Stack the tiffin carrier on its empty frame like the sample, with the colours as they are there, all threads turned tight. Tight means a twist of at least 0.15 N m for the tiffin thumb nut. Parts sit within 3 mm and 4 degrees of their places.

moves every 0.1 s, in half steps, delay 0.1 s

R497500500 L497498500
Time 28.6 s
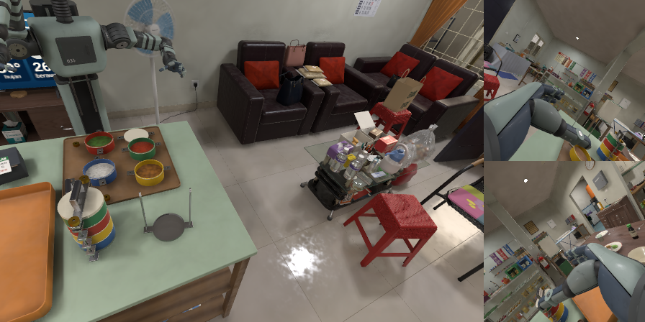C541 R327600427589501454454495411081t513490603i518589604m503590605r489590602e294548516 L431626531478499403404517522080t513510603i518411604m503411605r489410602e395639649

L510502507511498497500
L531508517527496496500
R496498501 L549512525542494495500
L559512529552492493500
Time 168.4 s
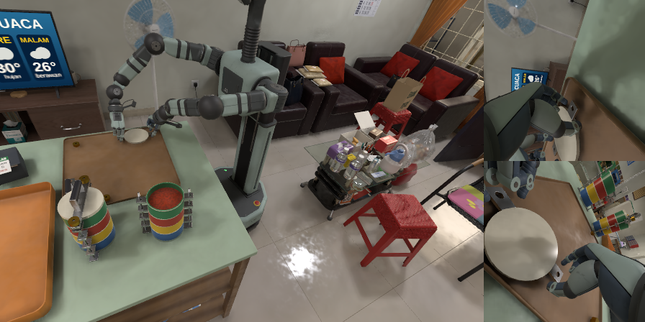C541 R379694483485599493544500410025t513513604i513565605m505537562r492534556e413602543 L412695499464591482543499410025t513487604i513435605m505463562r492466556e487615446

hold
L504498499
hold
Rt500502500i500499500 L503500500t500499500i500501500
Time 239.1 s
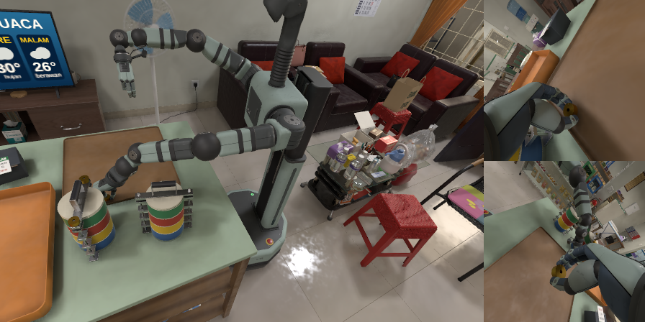C541 R402633483500600500536500407019t513523604i520555605m505554605r491536547e461587531 L400696395500600500598500519018t513476604i520445605m505446605r492464547e489620398

R506500500
L503496500
R506498500 L503478500
R507500499 L506456503
L515436521500508500500
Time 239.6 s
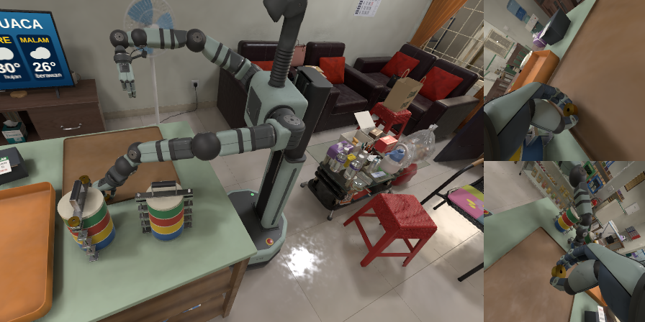C541 R402633482500600500536500407019t513523604i520555605m505554605r491536547e461587531 L399695395500600500598500519018t513476604i520445605m505446605r492464547e489619398

L526428541500516500500
L536432560500524500500
L542442571500530500500
L543444575500530500500
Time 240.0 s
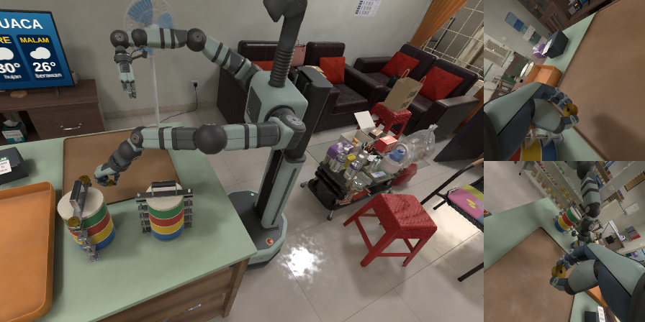C541 R403633482500600500536500407019t513523604i520555605m505554605r491536547e461587531 L404681404500600500600500508018t513476604i520445605m505446605r492464547e493607392

L544444577501530499500e516468487
L543444578501532499500e513472493
L542444577500532500500
L543446575500532500500
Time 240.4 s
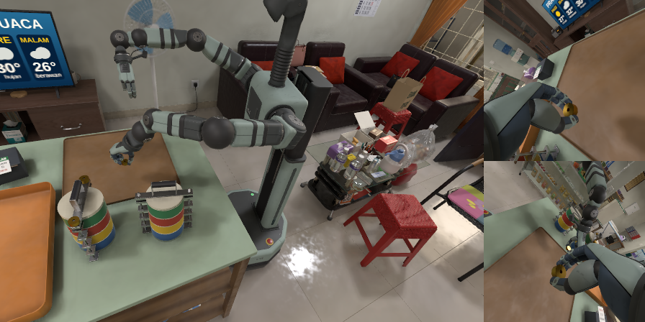C541 R403633482500600500536500407019t513523604i520555605m505554605r491536547e461587531 L413669421500600500599500484018t513476604i520445605m505446605r492464547e498598388

L544446577501532499500
L543444578501530499500
L543444578500530500500
L543446575500532500500
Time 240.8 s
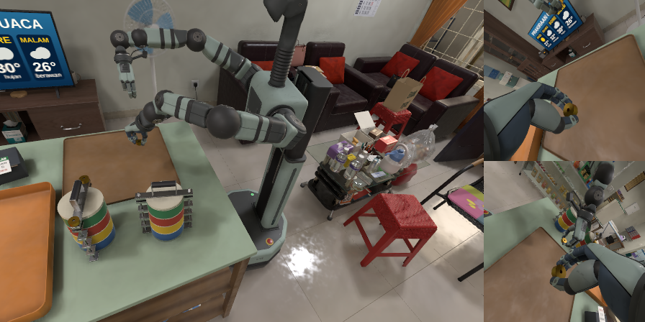C541 R403633482500600500536500407019t513523604i520555605m505554605r491536547e461587531 L424655440500600500591500458018t513476604i520445605m505446605r492464547e501587390

L543446575500532500500
L543444575500532500500
L543446575500532500500
L540448573501528499500e497482525
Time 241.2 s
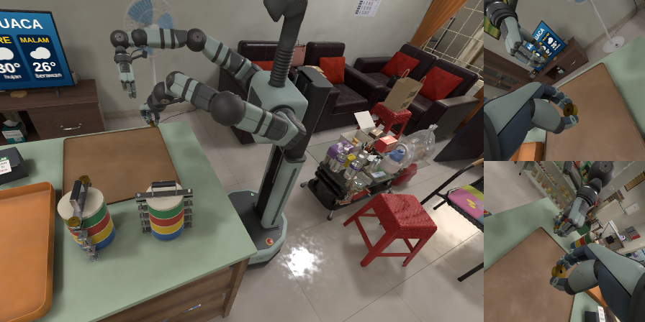C541 R403633482500600500536500407019t513523604i520555605m505554605r491536547e461587531 L432645455500600500579500439018t513476604i520445605m505446605r492464547e502582394

L539452565501526499500
L529462550500522500500
L521474536501514501500
L513486519501506501500
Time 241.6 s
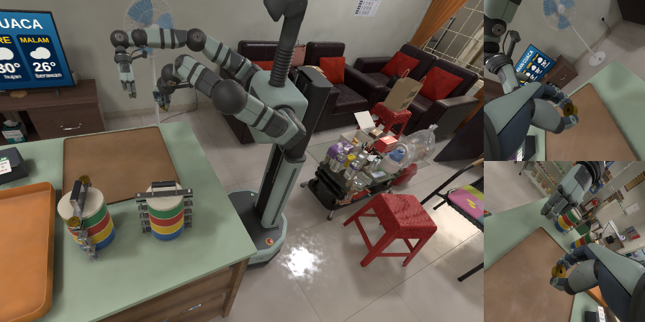C541 R403633482500600500536500407019t513523604i520555605m505554605r491536547e461587531 L440634470500600500565500424018t513476604i520445605m505446605r492464547e502576400

L507494504500502500500
hold
hold
hold
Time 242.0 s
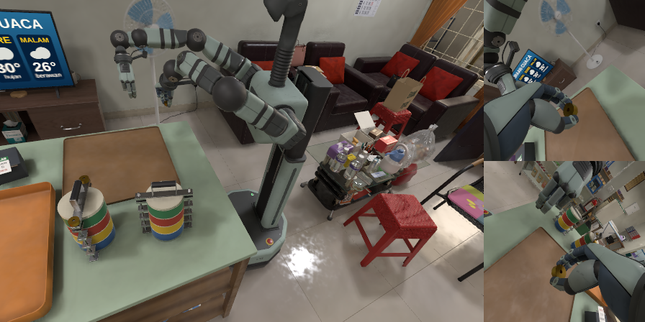C541 R403633482500600500536500407019t513523604i520555605m505554605r491536547e461587531 L440633472500600500563500423018t513476604i520445605m505446605r492464547e502576401

hold
R507498499
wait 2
R504498499500498500500
hold
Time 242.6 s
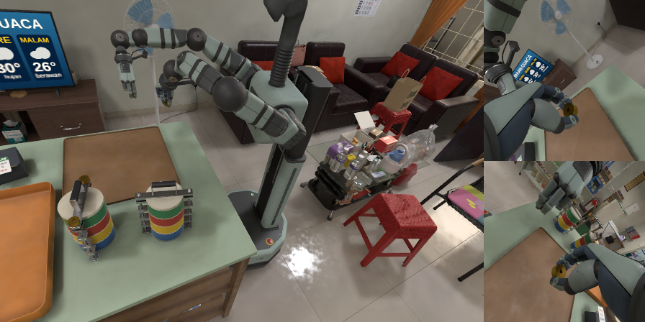C541 R403633482500600500536500407019t513523604i520555605m505554605r491536547e461587531 L441633472500600500564500423018t513476604i520445605m505446605r492464547e502576401

hold
B500502504
B499509516
B498520534
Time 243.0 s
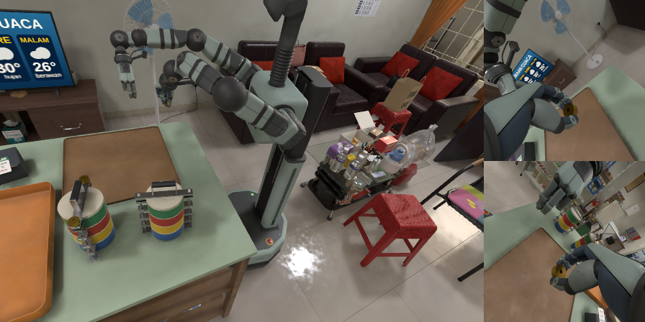C541 R403633480500600500538500407019t513523604i520555605m505554605r491536547e460587527 L441633470500600500564500423018t513476604i520445605m505446605r492464547e504576398

B498529550
B497533558
B497533558
R504498507 B497529550
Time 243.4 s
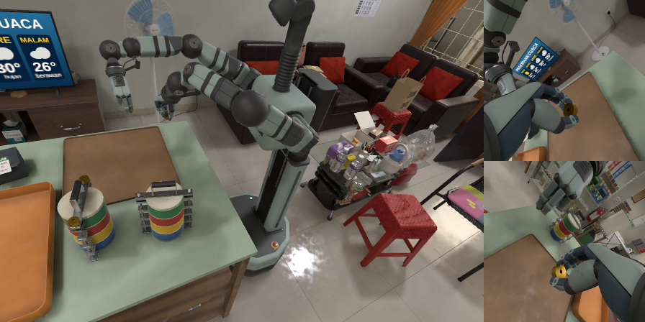C541 R409633448500600500550500413019t513523604i520555605m505554605r491536547e460587505 L448633443500600500574500433018t513476604i520445605m505446605r492464547e519576382

L500498514 B498521536
B499510518
B500505511
B502510520
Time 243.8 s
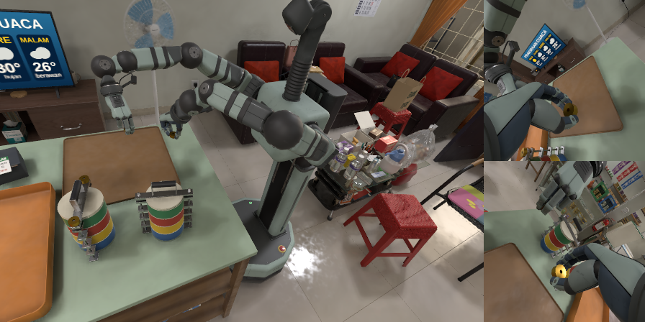C541 R419633422500600500559500420019t513523604i520555605m505554605r491536547e461587484 L458633421500600501581501442018t513476604i520445605m505446605r492464547e535576369

B504521538
R513496485501500501500 B505530552
B506534558
B505533556
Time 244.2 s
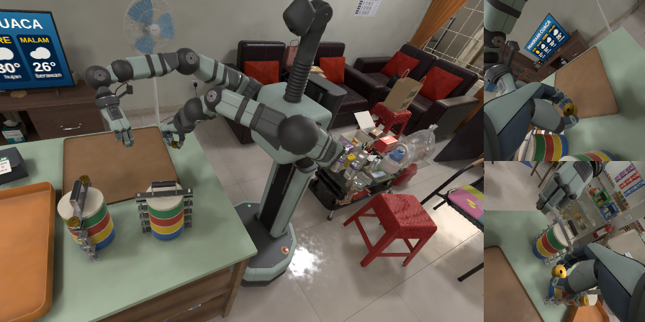C541 R425634401501600500567499426019t513523604i520555605m505554605r491536547e463587466 L464633404500600500587500450018t513476604i520445605m505446605r492464547e548576359

R500498511 B504527548
B503518532
B501507514
Lt502490498i498508498m500503499
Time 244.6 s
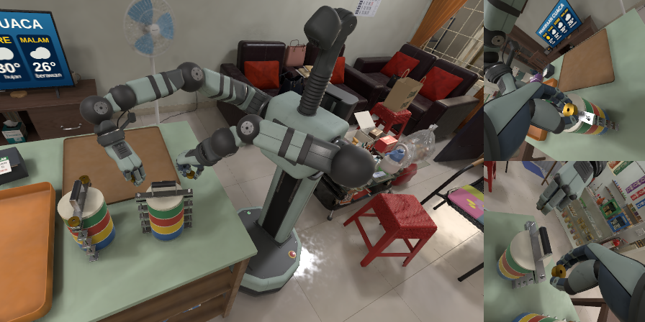C541 R443633367500600501577501437019t513523604i520555605m505554605r491536547e469586440 L481633376499600501593501464018t513476604i520445605m505446605r492464547e568576346

hold
hold
hold
Lt501491497i499507498m500502499
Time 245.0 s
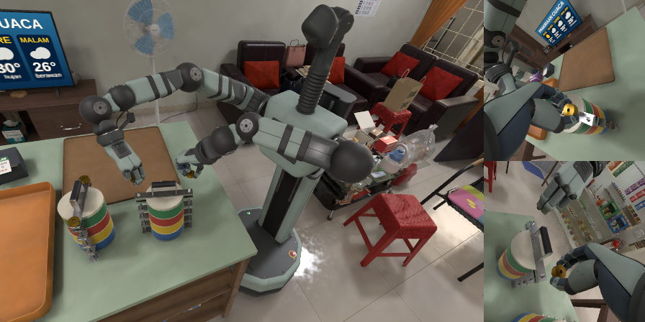C541 R442633369500600500577500437019t513523604i520555605m505554605r491536547e469587439 L480633378500600500593500464018t514476604i519445605m505446605r492464547e568576346

Lt501492497
Li499506498
Lt501490497i499507498
Lt501487497i499508498m500504499
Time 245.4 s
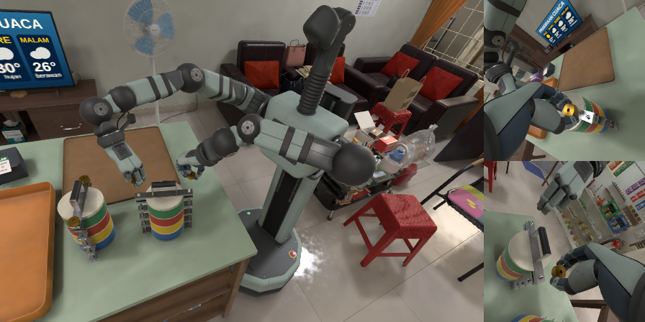C541 R442633368500600500578500437019t513523604i520555605m505554605r491536547e469587439 L480633377500600500593500464018t514477604i519445605m505446605r492464547e568576346

R504500501 L503500500t501484495i499510497m500505498
R506510500 L501512499500502500500
R506524500500502500500 L500526497500504500500i499511497m500506498
R504528501 L500530497t501485496
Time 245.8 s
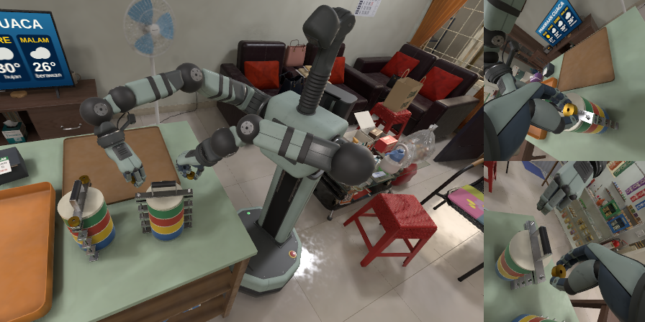C541 R443634368500600500577500437019t513523604i520555605m505554605r491536547e469587439 L480634377500600500593500463017t514476604i519445605m506446605r492464547e568577345

R504524501 L501528499t501486496m500505499
R504512501 L501516501t501487496i499510497
R504502501 Lt501488497i499509498m500504499
Lt500489498i499508498m500503499
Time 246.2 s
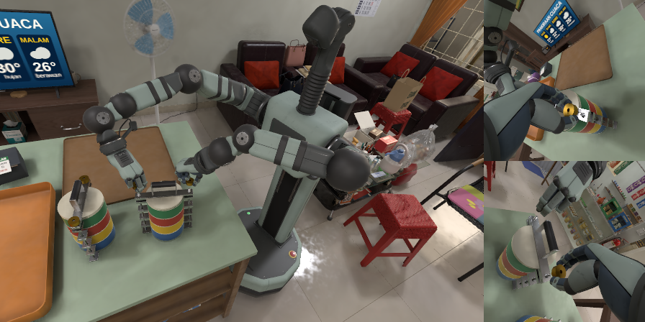C541 R443640368500600500577500436019t513523604i520555605m505554605r491536547e468588440 L479640377500600500593500462018t513476604i519445605m506446605r492464547e567579344

Lt500491498
R504498501 Lt500492498i500506498m500502499
Lt501494498i500505498m500501499
Lt501495499i500504499
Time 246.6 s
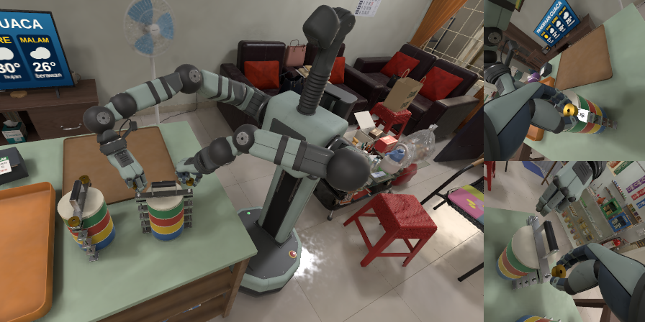C541 R443640368500600500577500436019t513523604i520555605m505554605r491536547e468588440 L479640377500600500593500462018t513477605i519445605m506446605r492464547e567579344

Lr500500501
Lt501490498i499505499
R504506504 L506506500t501489497i499506498m499503499
R504514504 L508514500i499507498
